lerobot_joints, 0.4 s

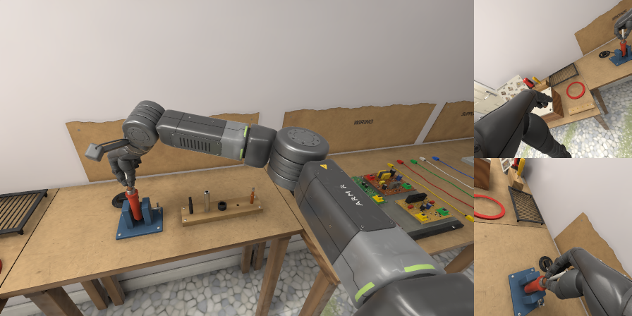R joints 99 22 -87 73 74 -61 28, 644 -42 178, 2 0 -100, 89 45 1, 0, tips 15 39 125, 23 53 125, 6 54 125, -10 40 64, -21 39 58. L joints 32 108 12 108 107 -86 21, 356 431 393, 0 0 -100, -100 0 0, 96, tips 15 12 123, 21 -106 124, 4 -106 125, -13 -107 122, -28 -104 102. Torso joints 230. Base. Head -31 28. Camera 121 -45 558, 71 -45 -54, -51 -86 5
{"right_j1.pos": 98.9, "right_j2.pos": 21.6, "right_j3.pos": -86.6, "right_j4.pos": 72.8, "right_j5.pos": 73.9, "right_j6.pos": -61.3, "right_j7.pos": 28.3, "right_grip.pos": 0, "right_thumb_x.pos": 15.3, "right_thumb_y.pos": 39.3, "right_thumb_z.pos": 124.7, "right_index_x.pos": 23.4, "right_index_y.pos": 52.8, "right_index_z.pos": 124.7, "right_middle_x.pos": 6.1, "right_middle_y.pos": 53.9, "right_middle_z.pos": 124.9, "right_ring_x.pos": -9.7, "right_ring_y.pos": 40.1, "right_ring_z.pos": 64.1, "right_little_x.pos": -21.1, "right_little_y.pos": 39.3, "right_little_z.pos": 57.9, "left_j1.pos": 32.1, "left_j2.pos": 107.8, "left_j3.pos": 12.2, "left_j4.pos": 107.9, "left_j5.pos": 107.0, "left_j6.pos": -85.6, "left_j7.pos": 20.8, "left_grip.pos": 100, "left_thumb_x.pos": 15.0, "left_thumb_y.pos": 12.0, "left_thumb_z.pos": 123.1, "left_index_x.pos": 21.1, "left_index_y.pos": -105.6, "left_index_z.pos": 124.2, "left_middle_x.pos": 4.0, "left_middle_y.pos": -106.2, "left_middle_z.pos": 125.3, "left_ring_x.pos": -12.6, "left_ring_y.pos": -106.9, "left_ring_z.pos": 121.5, "left_little_x.pos": -28.2, "left_little_y.pos": -104.4, "left_little_z.pos": 102.2, "t1.pos": 230.2, "forward.pos": 0.0, "left.pos": 0.0, "turn_left.pos": 0.0, "pan.pos": -30.8, "tilt.pos": 28.1}

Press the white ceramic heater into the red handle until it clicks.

{"right_j1.pos": 97.3, "right_j2.pos": 21.5, "right_j3.pos": -87.2, "right_j4.pos": 72.7, "right_j5.pos": 73.1, "right_j6.pos": -60.3, "right_j7.pos": 28.6, "right_grip.pos": 0, "right_thumb_x.pos": 16.1, "right_thumb_y.pos": 53.0, "right_thumb_z.pos": 120.6, "right_index_x.pos": 22.8, "right_index_y.pos": 49.8, "right_index_z.pos": 123.5, "right_middle_x.pos": 6.0, "right_middle_y.pos": 48.1, "right_middle_z.pos": 123.1, "right_ring_x.pos": -9.7, "right_ring_y.pos": 40.0, "right_ring_z.pos": 59.8, "right_little_x.pos": -20.8, "right_little_y.pos": 39.4, "right_little_z.pos": 54.4, "left_j1.pos": 31.8, "left_j2.pos": 108.0, "left_j3.pos": 12.3, "left_j4.pos": 107.7, "left_j5.pos": 107.1, "left_j6.pos": -85.5, "left_j7.pos": 20.7, "left_grip.pos": 100, "left_thumb_x.pos": 15.0, "left_thumb_y.pos": 12.0, "left_thumb_z.pos": 123.1, "left_index_x.pos": 21.1, "left_index_y.pos": -105.6, "left_index_z.pos": 124.2, "left_middle_x.pos": 4.0, "left_middle_y.pos": -106.2, "left_middle_z.pos": 125.3, "left_ring_x.pos": -12.6, "left_ring_y.pos": -106.9, "left_ring_z.pos": 121.5, "left_little_x.pos": -28.2, "left_little_y.pos": -104.3, "left_little_z.pos": 102.2, "t1.pos": 229.5, "forward.pos": -0.1, "left.pos": 0.1, "turn_left.pos": 0.0, "pan.pos": -30.8, "tilt.pos": 28.1}
